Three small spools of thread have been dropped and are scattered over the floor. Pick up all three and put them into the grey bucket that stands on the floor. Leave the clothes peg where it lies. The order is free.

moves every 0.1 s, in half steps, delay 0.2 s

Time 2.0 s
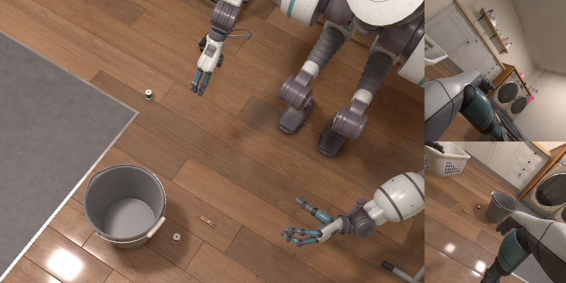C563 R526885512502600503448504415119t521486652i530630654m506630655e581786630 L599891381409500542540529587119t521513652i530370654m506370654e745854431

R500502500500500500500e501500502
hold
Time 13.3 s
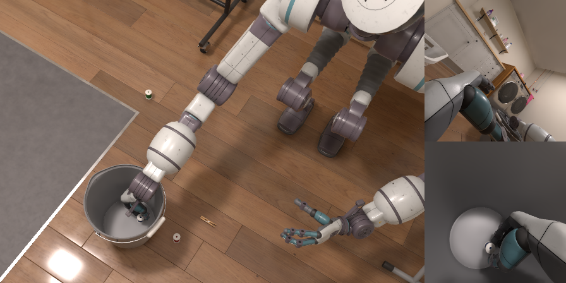C563 R466964404534590473429543556029t521533654i530583655m506581655e533868493 L599892381409500542540530587119t521513652i530370654m506370654e747856427

R500486500501502502500t500497500i499503500m500504500
R502464499501504502500t500493500i499506500m500507500
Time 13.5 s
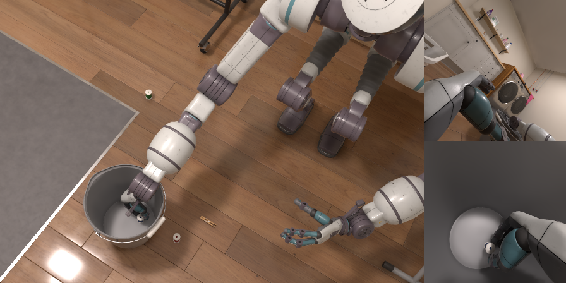C563 R466964404534590473429543556028t521534653i530583655m506582654e533868493 L599892381409500542540530587119t521513652i530370654m506370654e747856427

R503440497501506504500t500490500i500509500m500510500
R503422497502508506500t500490500i500510500m500510500e499504527
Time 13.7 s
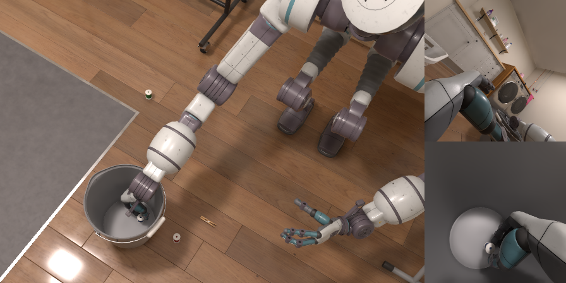C563 R466963404533590473429543556029t521533654i530583655m506583655e533868493 L599892381409500542540530587119t521513652i530370654m506370654e747856427

R501406498501512510500e497502528
R498394501501514512500e498502525
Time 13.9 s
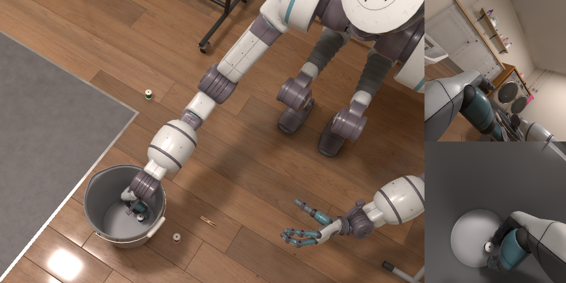C563 R466957404531591472430542558040t521528654i530588655m506589655e534869495 L599892381409500542540530587119t521513652i530370654m506370654e747856427

R499388502501516512500e498502517
R495386505504518514500e497500511
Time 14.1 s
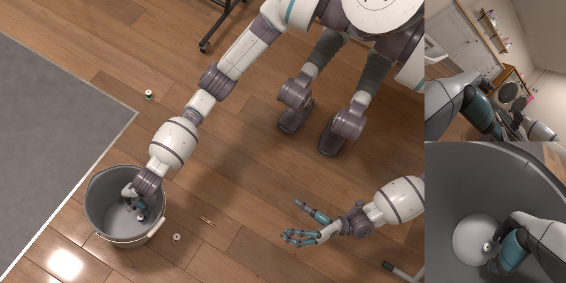C563 R466948404527592471431539561051t521523654i530594655m506594655e534869499 L599892381409500542540530587119t521513652i530370654m506370654e747856427

R495388512504520515500e494498510
R494390518504520515500e494498508
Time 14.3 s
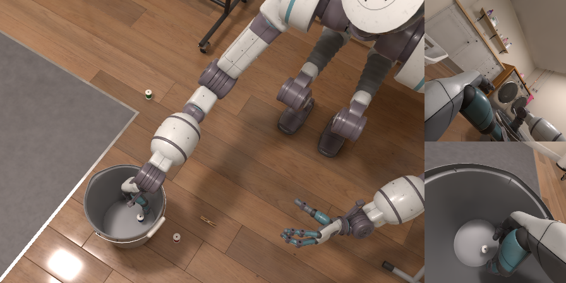C563 R466936404521593470433536565053t521522654i530595655m506595655e534870501 L599892381409500542540530587119t521513652i530370654m506370654e747856427

R493394529502522516500e493498514
R494398541502522516500
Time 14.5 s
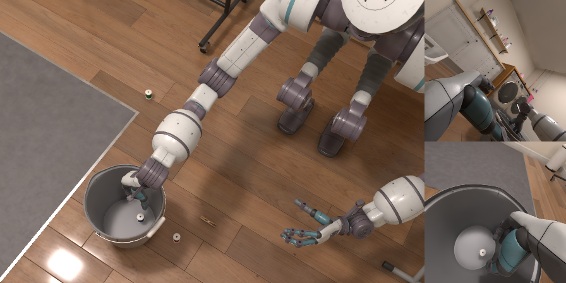C563 R465924405513594470435531570053t521521654i530595655m506595655e533870502 L599892381409500542540530587119t521513652i530370654m506370654e747856427

R498414563505522517500
R505434581505524517500
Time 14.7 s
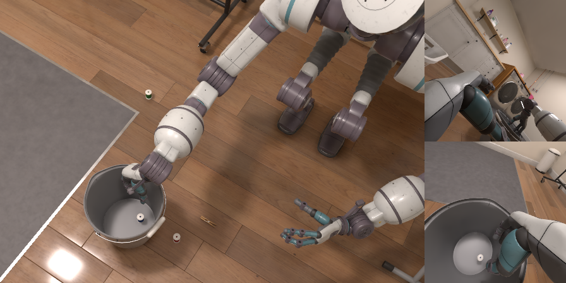C563 R464913408505595470439527575053t521521654i530595655m506595655e533870504 L599892381409500542540530587119t521513652i530370654m506370654e747856427

R512466598503524520500e519510572
R518494605503524520500e528512583
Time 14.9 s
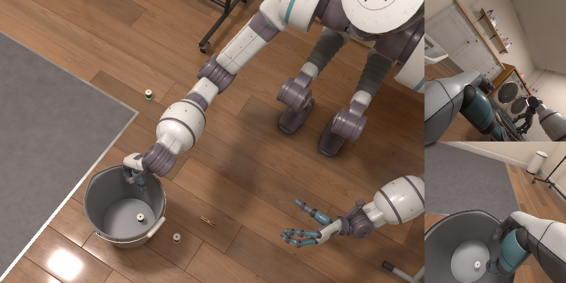C563 R463904414496595470444523580053t521521654i530595655m506595655e533870507 L599892381409500542540530587119t521513652i530370654m506370654e747856427

R521518608505524519500e540512587
R524532605505526519500e549512582
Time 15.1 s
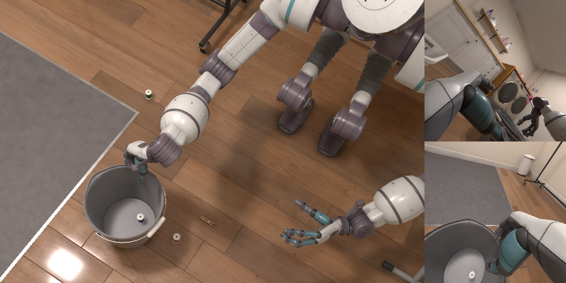C563 R464899424487595472450518584053t521521654i530595655m506595655e535871514 L599892381409500542540530587119t521513652i530370654m506370654e747856427

R523540603503526520500e555510581
R525546603503524518500e558508578
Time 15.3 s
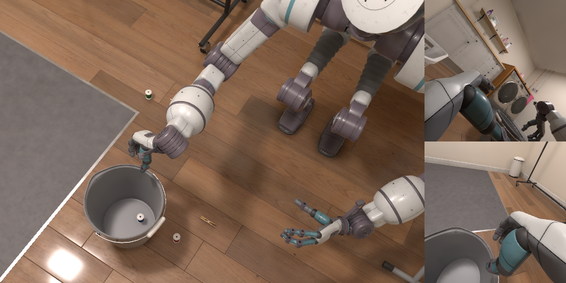C563 R466900435479594474456514589053t521521654i530595655m506595655e539872524 L599892381409500542540530587119t521513652i530370654m506370654e747856427

R525548601505522517500e567510567
R524550597505522517500e601520544
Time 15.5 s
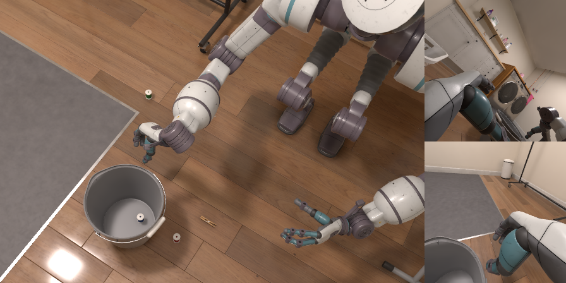C563 R468904446470593478463510592053t521521654i530595655m506595655e545873532 L599892381409500542540530587119t521513652i530370654m506370654e747856427

R523552595503522518500e631528519
R524554597503522518500e624520521
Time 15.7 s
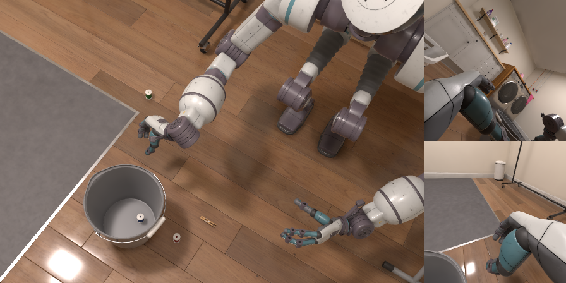C563 R470909456463591481470507595053t521521654i530595655m506595655e552874539 L599892381409500542540530587119t521513652i530370654m506370654e747856427

R522554598505520517500
R518554599504518515500
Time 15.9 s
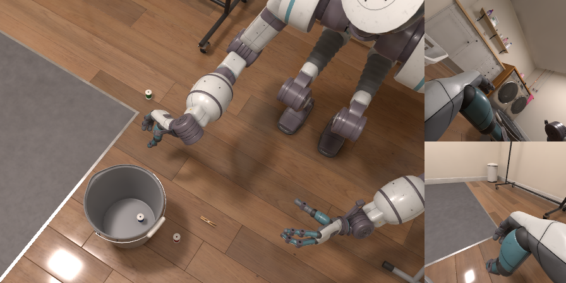C563 R472914466456588485477505597053t521521654i530595655m506595655e565877542 L599892381409500542540530587119t521513652i530370654m506370654e747856427

R517554597504516514500e551488551
R517552597503516512500e547484552
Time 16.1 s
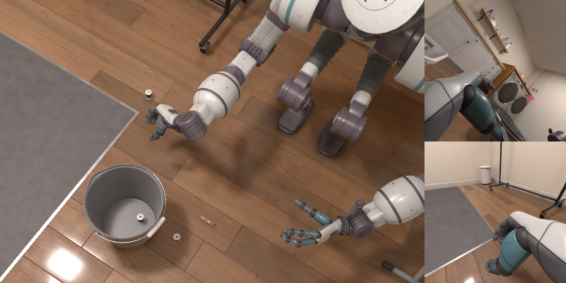C563 R474918474451586488482504598053t521521654i530595655m506595655e574878546 L598892381409500542540530587119t521513652i530370654m506370654e747856427

R516552599503512510500e543482553
R514552600502508508500e540478556
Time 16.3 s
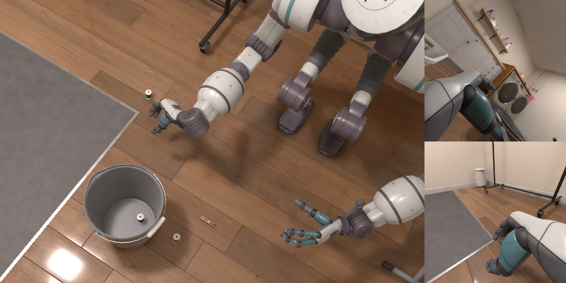C563 R476925487445583493489501599053t521521654i530595655m506595655e580876551 L599892381409500542540530587119t521513652i530370654m506370654e747856427

R512552600501504504500e532476558
R510550599e528472559
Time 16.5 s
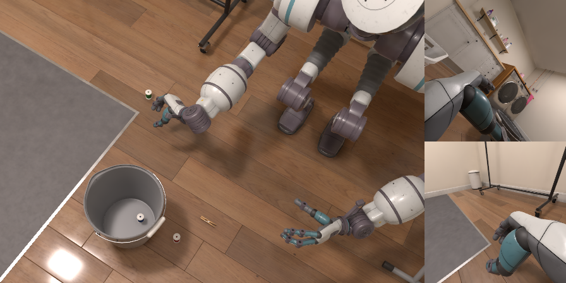C563 R478930497442581496494500600053t521521654i530595655m506595655e585875556 L599892381409500542540530587119t521513652i530370654m506370654e747856427

R508548601500502500500e524470558
R506546602e521470555
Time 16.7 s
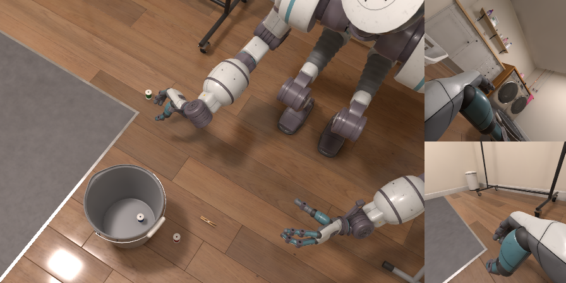C563 R479935508440580498496500600053t521521654i530595655m506595655e588872562 L599892381409500542540530587119t521513652i530370654m506370654e747856427

R503548603e518470551
R500548601e523476539
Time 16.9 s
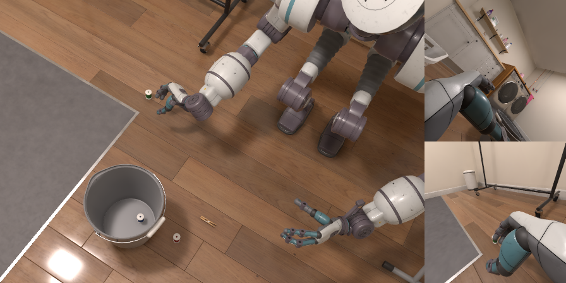C563 R480940518440580498496500600053t521521654i530595655m506595655e591869568 L599892381409500542540530587119t521513652i530370654m506370654e747856427

R498544592e524482527
R496542578
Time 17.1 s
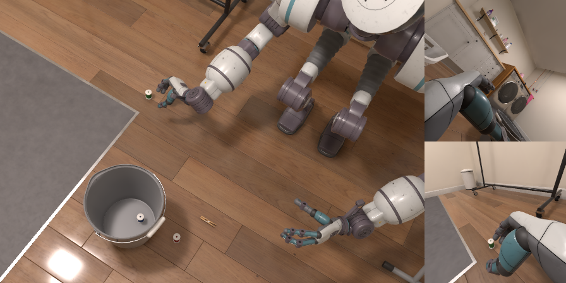C563 R480945529440580498496500600053t521521654i530595655m506595655e593866574 L599892381409500542540530587119t521513652i530370654m506370654e747856427

R493536558
R491530536
